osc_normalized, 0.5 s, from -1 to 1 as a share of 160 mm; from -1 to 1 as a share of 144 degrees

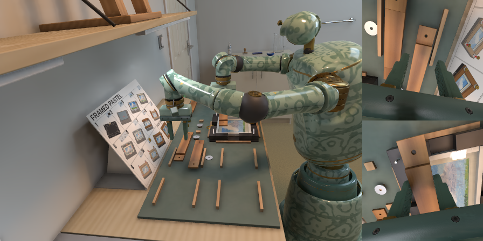R 480 22 89, 1 2 -100, -100 -3 -1, 35. L 634 306 91, -1 0 -100, 100 -2 -1, 44. Base. Camera 414 1149 531, 22 -89 -40, -98 -19 -10

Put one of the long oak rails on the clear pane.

[0.029, 0.033, -0.016, -0.001, 0.001, 0.000, 0.54, 0.005, 0.003, 0.001, 0.000, 0.000, 0.000, 0.19, 0.000, 0.000, 0.000]
